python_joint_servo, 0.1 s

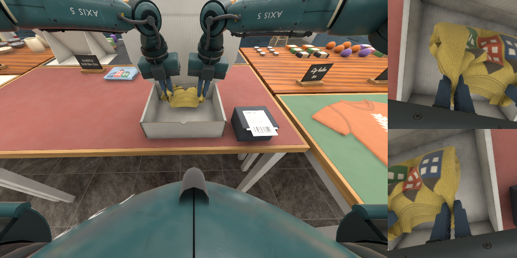R joints 116 17 -110 84 -65 74 -119, 505 -28 123, 9 11 -99, 0 -99 -11, 7. L joints 121 25 -115 90 -64 72 -123, 507 88 124, 11 -11 -99, 1 -99 11, 7. Torso joints 257. Base. Head 0 49. Camera 108 0 382, 66 0 -75, 0 -100 0
right.servo_j([2.031, 0.301, -1.914, 1.465, -1.136, 1.293, -2.077])
right.gripper.move(0.007)
left.servo_j([2.106, 0.444, -2.015, 1.565, -1.112, 1.250, -2.148])
left.gripper.move(0.007)
torso.move(0.257)
base.move(0.000, 0.000, 0.000)
head.move(0.000, 0.851)

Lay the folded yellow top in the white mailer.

right.servo_j([2.009, 0.298, -1.941, 1.494, -1.162, 1.254, -2.055])
left.servo_j([2.078, 0.446, -2.036, 1.596, -1.150, 1.213, -2.121])
left.gripper.move(0.004)
